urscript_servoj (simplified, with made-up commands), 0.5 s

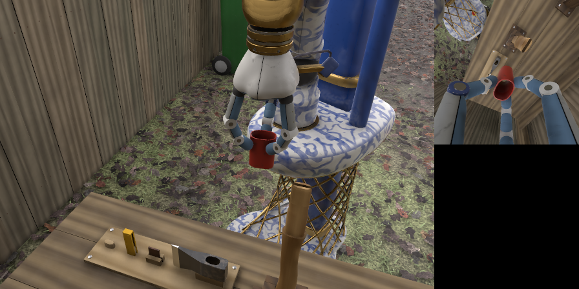R joints -40 30 -17 57 8 95 -2, 503 263 1132, -1 -1 -100, 88 47 -1, 28, tips 0 -25 146, 18 10 145, -18 10 146. Torso joints 493. Base. Camera 854 565 1441, -54 -62 -57, -75 66 -1
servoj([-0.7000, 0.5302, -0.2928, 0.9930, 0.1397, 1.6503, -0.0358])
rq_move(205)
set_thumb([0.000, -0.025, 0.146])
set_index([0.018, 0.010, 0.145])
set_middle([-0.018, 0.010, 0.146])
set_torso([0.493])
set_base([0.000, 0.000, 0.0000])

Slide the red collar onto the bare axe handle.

servoj([-0.8137, 0.5835, -0.2799, 0.9002, 0.1524, 1.6896, 0.1031])
rq_move(232)
set_thumb([0.000, -0.015, 0.142])
set_index([0.012, 0.003, 0.142])
set_middle([-0.011, 0.002, 0.142])
set_base([0.000, 0.000, 0.0001])
